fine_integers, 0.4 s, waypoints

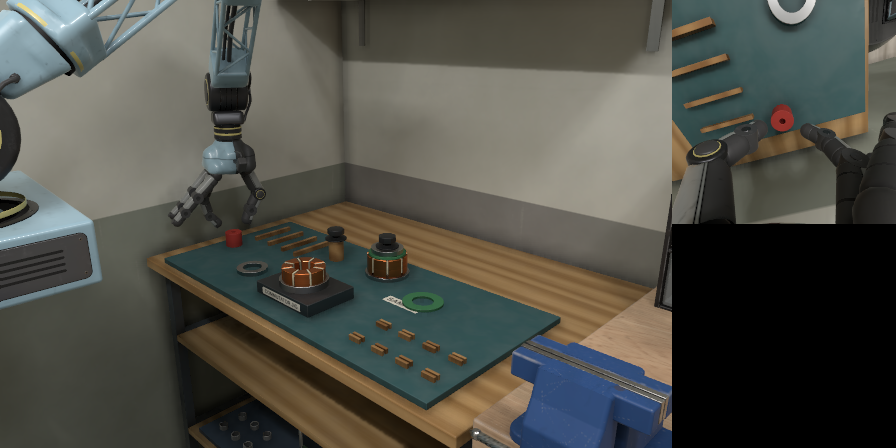R 604 348 80, -4 1 -100, -96 27 4, 44, tips 0 -35 176, 30 125 157, 0 33 178, -30 123 159. Camera -25 -826 497, 59 74 -32, 78 -63 -3
60407,34772,8049,18842,-24778,-435,4427,0,-3479,17630,3034,12471,15696,0,3278,17780,-3034,12253,15897

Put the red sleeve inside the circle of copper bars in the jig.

60531,34689,5391,19012,-24770,-410,4436,0,-3492,17624,3034,12532,15620,0,3289,17773,-3034,12572,15583
